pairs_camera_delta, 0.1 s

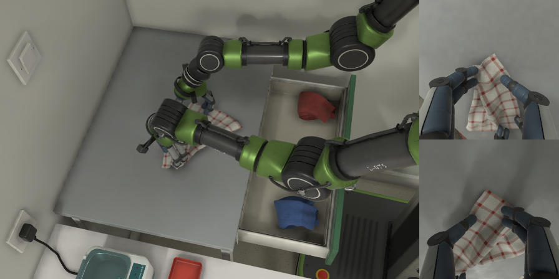R -43 -85 1363, 9 50 86, 96 -29 6, 42, tips 0 -30 145, 12 29 147, -12 29 147. L -105 41 1275, 14 57 81, -66 -55 50, 38, tips 0 28 145, 12 -27 147, -12 -27 147. Base. Camera 1277, -7 -51 -85

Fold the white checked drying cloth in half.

R: position x=+0 y=+3 z=+4 rotation rx=+0.0 ry=-0.2 rz=+0.1 grip=-1 thumb thumb_x=+0 thumb_y=+0 thumb_z=+0 index index_x=+0 index_y=+0 index_z=+0 middle middle_x=+0 middle_y=+0 middle_z=+0 | L: position x=+1 y=+3 z=+4 rotation rx=-0.1 ry=+0.0 rz=-0.1 grip=-1 thumb thumb_x=+0 thumb_y=+0 thumb_z=+1 index index_x=+0 index_y=+0 index_z=+0 middle middle_x=+0 middle_y=+0 middle_z=+0 | base forward=+0 left=+0 turn_left=+0.0
